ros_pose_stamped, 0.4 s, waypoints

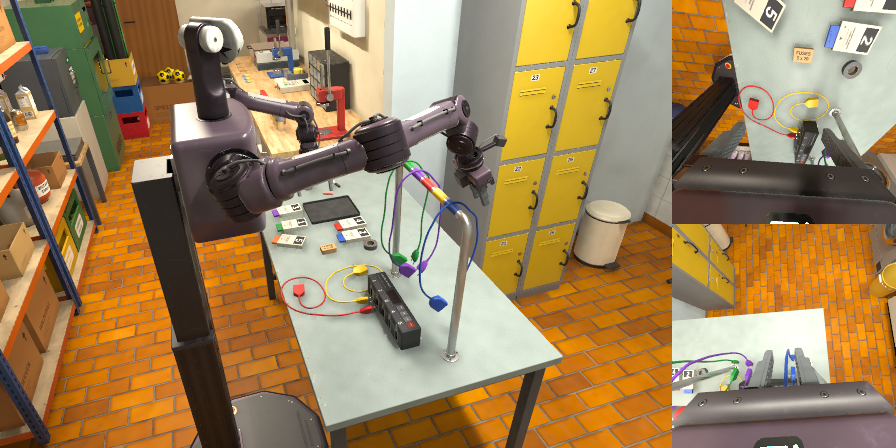R 702 -144 1258, 42 7 -90, 3 -100 -7, 30. L 376 403 1067, 0 -37 -93, 100 1 0, 110. Base. Camera 26 -1089 1873, 23 82 -53, 96 -29 -3
right_pose: {position: {x: 0.7020, y: -0.1437, z: 1.2576}, orientation: {x: -0.975, y: -0.007, z: -0.218, w: 0.037}}
right_gripper: {position: 0.0299}
left_pose: {position: {x: 0.3763, y: 0.4030, z: 1.0674}, orientation: {x: 0.691, y: 0.698, z: -0.134, w: 0.134}}
left_gripper: {position: 0.1100}
base: {forward: 0.0000, left: 0.0000, turn_left: 0.000}

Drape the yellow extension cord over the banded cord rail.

right_pose: {position: {x: 0.6902, y: -0.1451, z: 1.2950}, orientation: {x: -0.977, y: -0.007, z: -0.195, w: 0.087}}
right_gripper: {position: 0.0399}
left_pose: {position: {x: 0.3764, y: 0.4030, z: 1.0674}, orientation: {x: 0.691, y: 0.698, z: -0.133, w: 0.134}}
base: {forward: 0.0001, left: 0.0000, turn_left: 0.000}
